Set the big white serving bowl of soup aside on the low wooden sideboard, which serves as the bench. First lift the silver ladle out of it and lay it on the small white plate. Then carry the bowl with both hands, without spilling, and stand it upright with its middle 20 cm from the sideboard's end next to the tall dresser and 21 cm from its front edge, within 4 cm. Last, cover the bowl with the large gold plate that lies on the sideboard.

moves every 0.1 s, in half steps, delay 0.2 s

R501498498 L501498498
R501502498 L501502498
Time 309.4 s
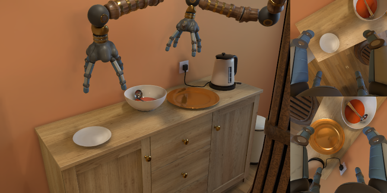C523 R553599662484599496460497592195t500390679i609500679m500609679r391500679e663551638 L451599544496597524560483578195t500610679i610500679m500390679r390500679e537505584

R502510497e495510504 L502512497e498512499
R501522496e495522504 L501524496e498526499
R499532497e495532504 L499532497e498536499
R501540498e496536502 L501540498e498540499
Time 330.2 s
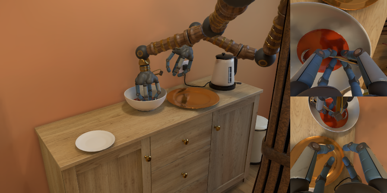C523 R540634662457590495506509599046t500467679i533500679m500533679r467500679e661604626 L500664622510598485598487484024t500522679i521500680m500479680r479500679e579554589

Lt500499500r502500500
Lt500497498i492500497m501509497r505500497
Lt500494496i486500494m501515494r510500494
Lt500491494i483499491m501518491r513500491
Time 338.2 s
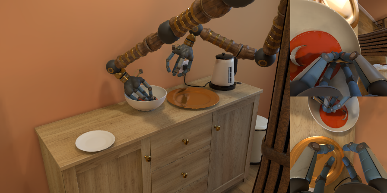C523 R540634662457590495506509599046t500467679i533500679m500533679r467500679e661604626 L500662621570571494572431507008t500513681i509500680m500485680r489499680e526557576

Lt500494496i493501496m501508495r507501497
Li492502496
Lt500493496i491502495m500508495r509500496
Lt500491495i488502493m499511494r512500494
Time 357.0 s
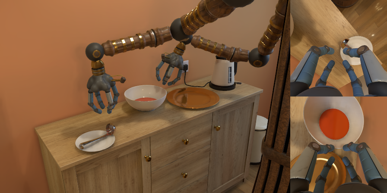C523 R524643650457590495506509599046t500467679i533500679m500533679r467500679e652604625 L448642560508599506560500420046t500533679i533500679m500467679r467500679e541555583

L528492544511468491500
L527492542510470492500
L527494542510470492500
L529494542510468492500
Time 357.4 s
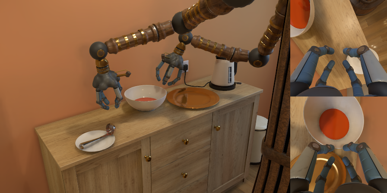C523 R524643650457590495506509599046t500467679i533500679m500533679r467500679e652604625 L454641570512598516579500438046t500533679i533500679m500467679r467500679e543547587

L528494544510468492500e510468514
L528494541511468491500e508466513
L528492544511468491500e511470512
L528494544510468492500e514472512
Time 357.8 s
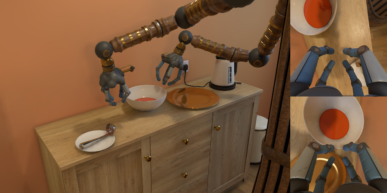C523 R524643650457590495506509599046t500467679i533500679m500533679r467500679e652604625 L460640581512596526591499460046t500533679i533500679m500467679r467500679e547541590

L529496542508470491500e517472511
L529498542507472493500e518476510
L528506541508476496500e519482508
L524510536508482496500
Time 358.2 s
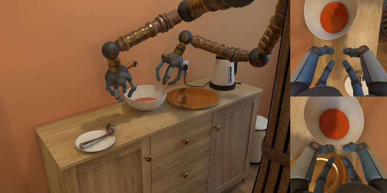C523 R524643650457590495506509599046t500467679i533500679m500533679r467500679e652604625 L466639591511593536598495483046t500533679i533500679m500467679r467500679e551534594

L518512530505486496500
L514514522
L511512515501498498500
L505506506
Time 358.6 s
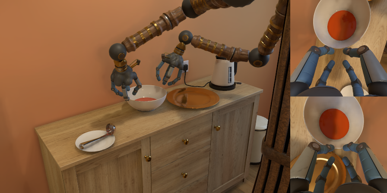C523 R524643650457590495506509599046t500467679i533500679m500533679r467500679e652604625 L471641600508590542600492498046t500533679i533500679m500467679r467500679e556531595

hold
hold
hold
hold
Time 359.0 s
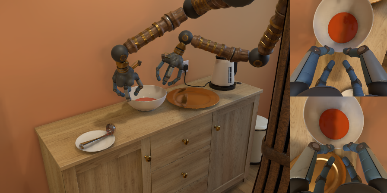C523 R524643650457590495506509599046t500467679i533500679m500533679r467500679e652604625 L473643603508590542600491499046t500533679i533500679m500467679r467500679e557531595

hold
L498500496
hold
hold
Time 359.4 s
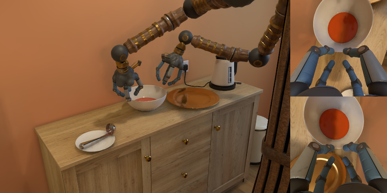C523 R524643650457590495506509599046t500467679i533500679m500533679r467500679e652604625 L473643603508590542600491499046t500533679i533500679m500467679r467500679e557531595

hold
hold
R501496498e496502509 L502496497e499502502
Re495506511 Le499504502
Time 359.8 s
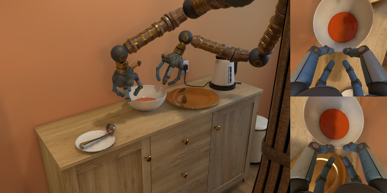C523 R524643650457590495506509599046t500467679i533500679m500533679r467500679e652604625 L472643602508590542600491499046t500533679i533500679m500467679r467500679e557532595

Re495510511 Le499508502
Re494514513 Le501510503
Re493518514 Le501512503
Re493520517 Le502514504
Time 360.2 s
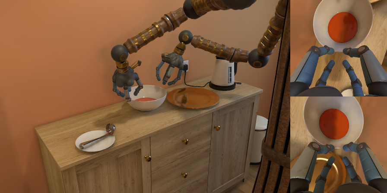C523 R524643650457590495506509599046t500467679i533500679m500533679r467500679e652605626 L473643602508590542600491499046t500533679i533500679m500467679r467500679e557532596

Re492522519 Le502516504
Re491524520 Le502516504
Re490524522 Le502516504
Re490524522 L499498497500500500500e502518504
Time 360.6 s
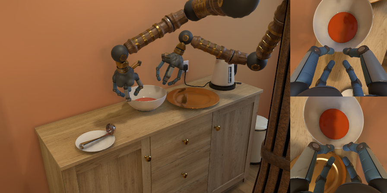C523 R524643650457590495506509599046t500467679i533500679m500533679r467500679e651611629 L473643602508590542600491499046t500533679i533500679m500467679r467500679e558535597

Re488524521 Le502518504
Re488524521 Le501518503
R501498496e488524521 Le501518503
Re488524521 Le501518503
